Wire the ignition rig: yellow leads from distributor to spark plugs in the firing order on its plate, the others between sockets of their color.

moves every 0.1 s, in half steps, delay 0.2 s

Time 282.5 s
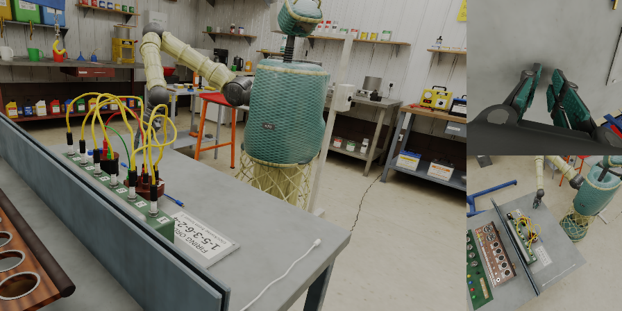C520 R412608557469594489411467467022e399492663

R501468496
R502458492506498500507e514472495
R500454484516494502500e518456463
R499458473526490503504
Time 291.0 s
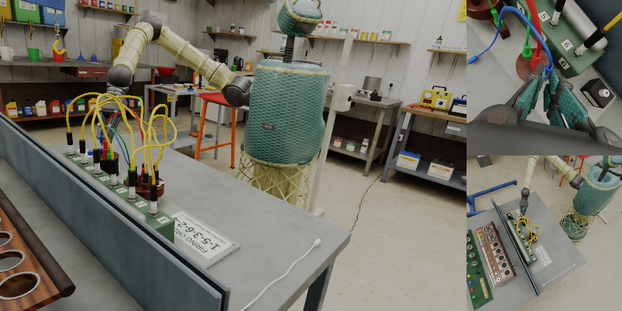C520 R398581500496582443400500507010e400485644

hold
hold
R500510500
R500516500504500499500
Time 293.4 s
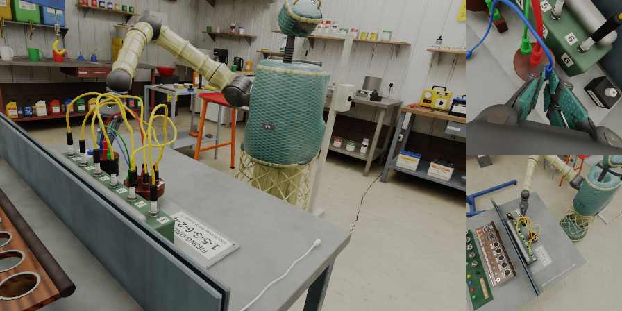C520 R398586500496584446400500508010e400485640

hold
hold
hold
R501492504
R503482513
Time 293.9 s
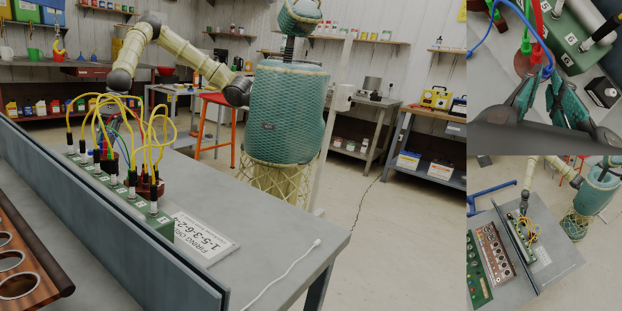C520 R398586500496584446400500508018e400485640

R502470523
R503458530e500506549
R505444536e501508562
R506434543e504506567
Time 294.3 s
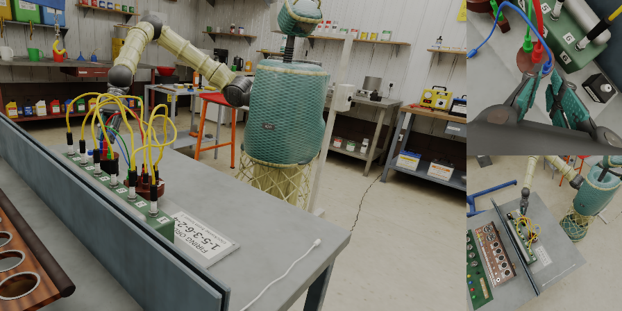C520 R398581504496584446400500508018e400485645

R505428545e507504568
R509430546502500499503e511502563
R522444545506504500500e507510553
R537462542508508500507e485550544
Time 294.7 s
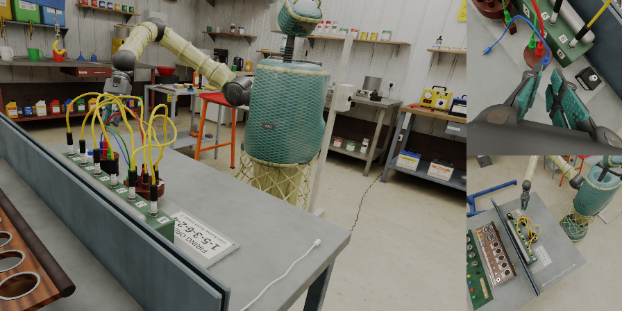C520 R399567513496584445400500508018e401486659

R559494536515514498500e475558518
R577522530519520497505e481530485
R595544516524524496500e503470449
R605552502524528496500e524420415
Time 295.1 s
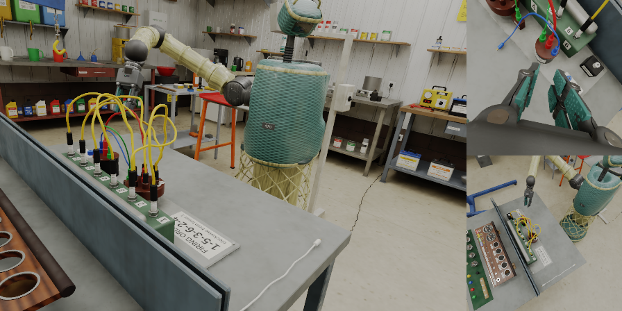C520 R409561522493588453401500516030e399494668

R602556479524528494500e535404381
R593558458525526492500e539414357
R585562441523526489500e541434339
R576562435521528489500e540456335
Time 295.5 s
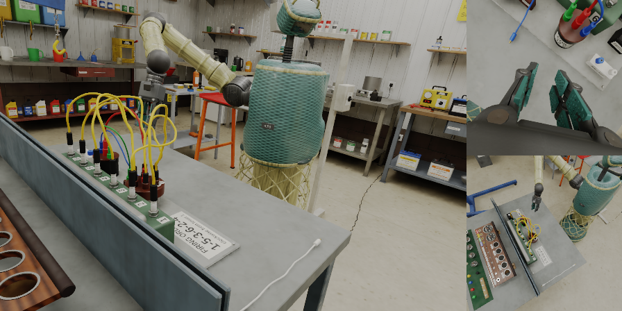C520 R430573520488595470407500536033e403481650

R561562429520528487500
R549560420520526487500
R526556416516522487500e520526373
R500552419514520487500e507542399
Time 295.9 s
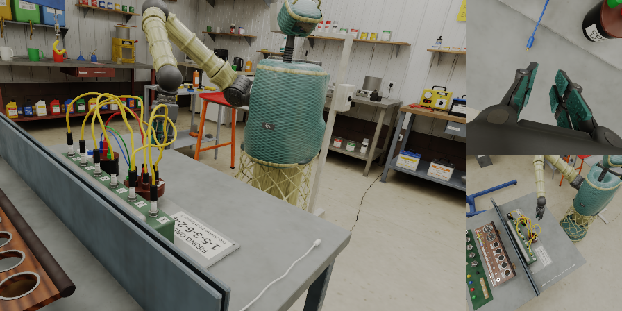C520 R445586506492599489416499554033e412470614

R482546432509516490500e501544424
R479540443504510493500
R485528461501506496500
R489516477
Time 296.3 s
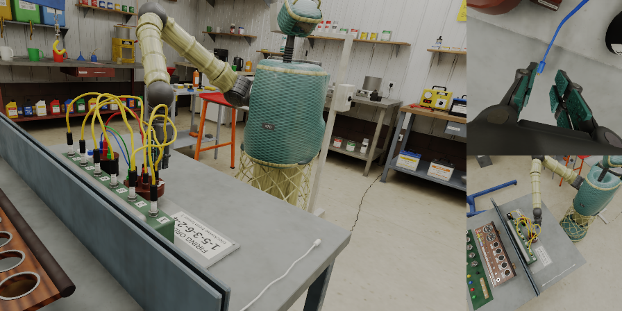C520 R445598490499600500424499565033e415476590

R492506490
R497502497500500500500
hold
hold
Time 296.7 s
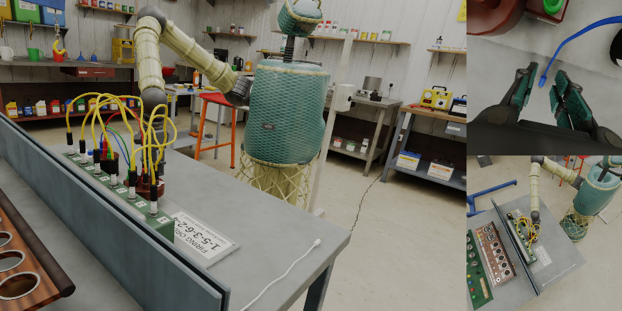C520 R443601485500600500425500567033e416480584

R500510498
R499524498498502500500
R499530498
R500528500500500500500e494516490
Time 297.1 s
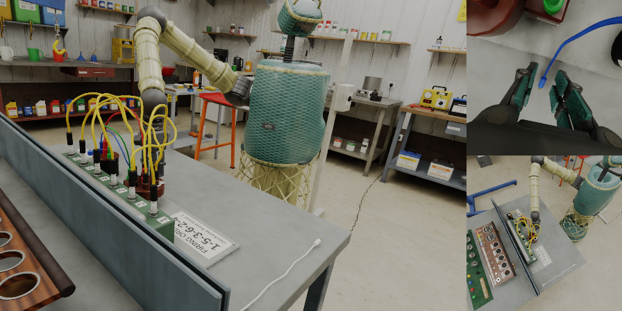C520 R443603485500600501426500567033e416481583

R502520500
R502516500
hold
hold
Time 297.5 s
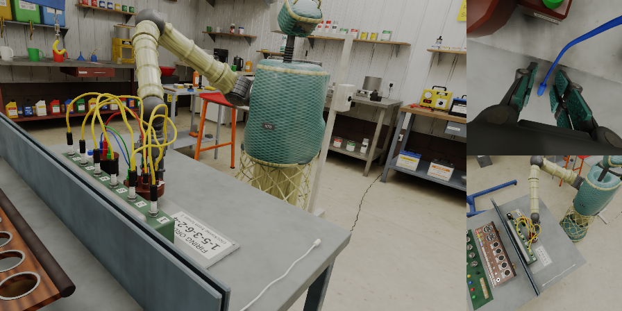C520 R443608485500600500426500567033e415484581

R500498500500500500468
hold
hold
hold
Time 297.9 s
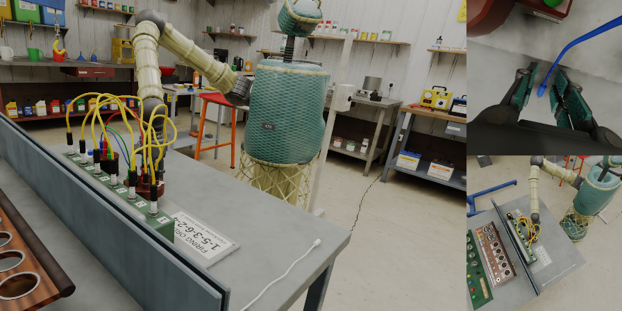C520 R443609485500600500426500567026e415484581

hold
hold
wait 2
R502488500
R502474500
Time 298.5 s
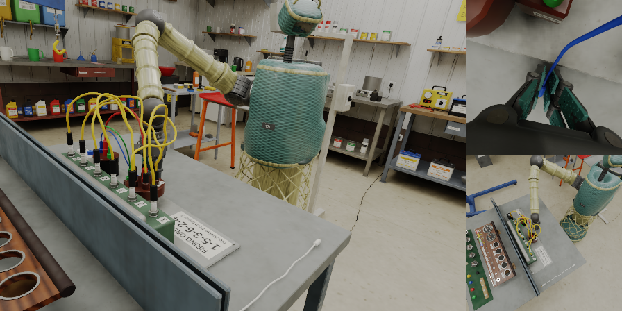C520 R443609485500600500426500567010e415484581

R500460500
R500456500e499486518
R502470500
hold
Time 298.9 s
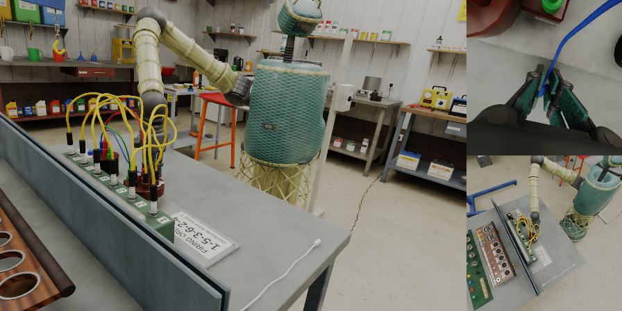C520 R443603485500600500426500567010e415481583

R500500500
hold
R500496500
R501486504495502503500
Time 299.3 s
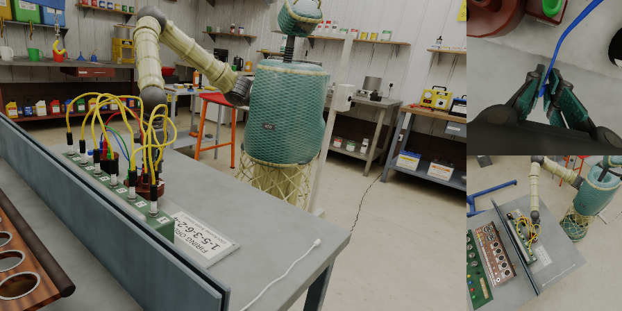C520 R443600485500600500426500567010e415480585

R499472510492504508500
R499456527486506513500
R500444541480508520500e521434563
R494444564475510527500e531420580
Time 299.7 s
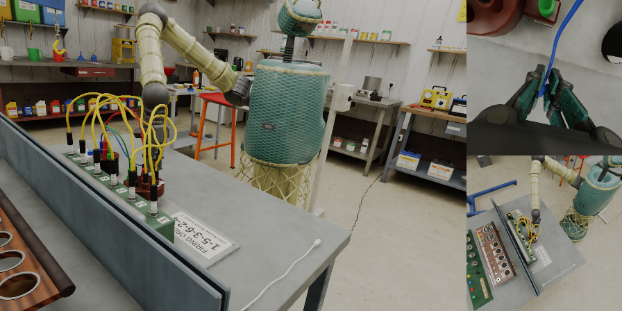C520 R443596487496600496427500569010e416477587

R485452583472514530500e546412588
R468464593471516534500e552416588
R449474596470516538500e546432580
R431482592471516540500e522458574
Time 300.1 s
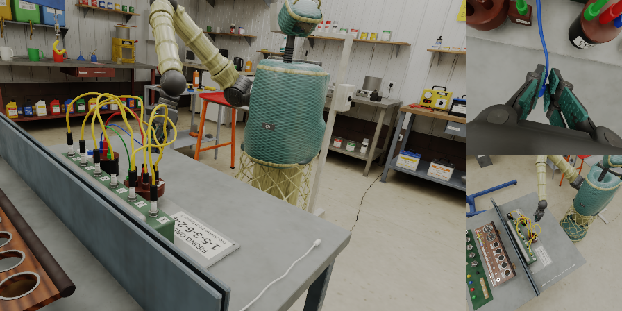C520 R440585502475594477433501575010e423460604

R420488587473516541500e495490567
R412492579473518541500e473514557
R408492567473518543500e463528540
R410492537474518545500
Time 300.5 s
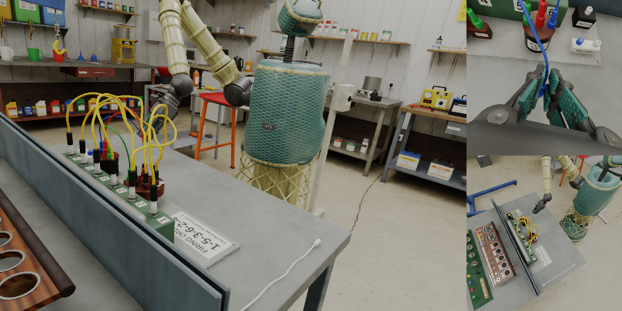C520 R425582522447576463442500582010e427452622

R413496501476518545500
R416500466479516542500
R419504444482514539500
R422508443486510530500
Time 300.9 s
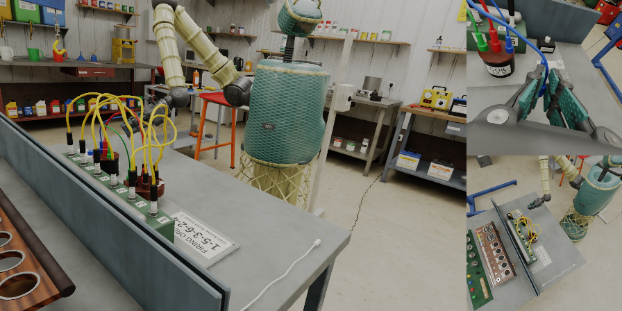C520 R407580527423548458452500588010e420459624

R424512452491506520500
R431510464495504513500
R439510472498504510500
R454510478499502506500
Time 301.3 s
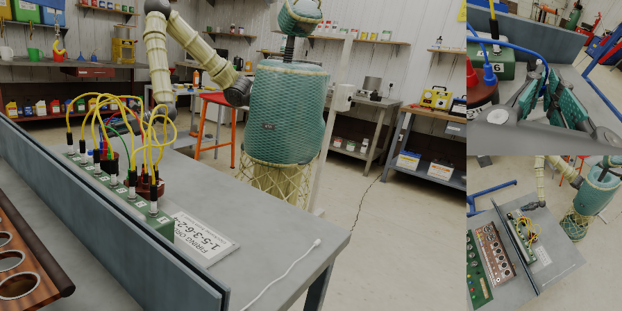C520 R390582517413529460458500591010e416467607

R471506484499500504500
R487502495
R496500499
hold
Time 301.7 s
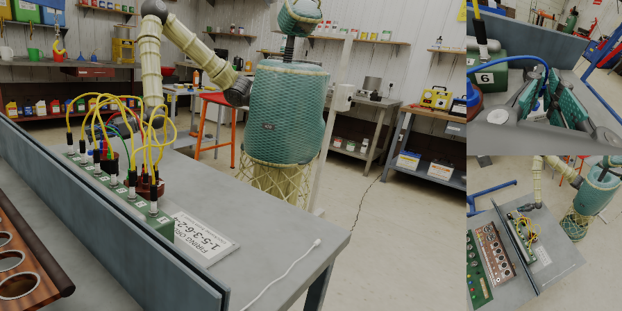C520 R381584512412525460459500591010e414471604

hold
hold
R500498500
R500500498
R500508498500502498500
